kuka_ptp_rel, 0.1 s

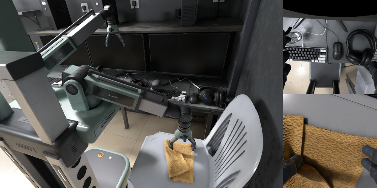R joints 79 68 105 0 -70 -9, 142 -644 675, -1 2 -100, 34 -94 -2, 99, tips 0 -55 145, 12 61 146, -12 61 146. L joints -20 111 248 0 -111 110, 634 -44 1112, 0 0 -100, 0 -100 0, 126, tips 0 75 145, 12 -74 147, -12 -74 147. Torso joints 603. Camera -469 -697 1433, 77 34 -54, 34 -93 -9

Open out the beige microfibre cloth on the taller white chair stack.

R: PTP_REL {A1 0.02, A2 0.03, A3 -1.7, A4 0.00, A5 -0.03, A6 -0.02}
R: GRIP(107.9)
R: SET_thumb({thumb_x 0.0, thumb_y -1.4, thumb_z -0.2})
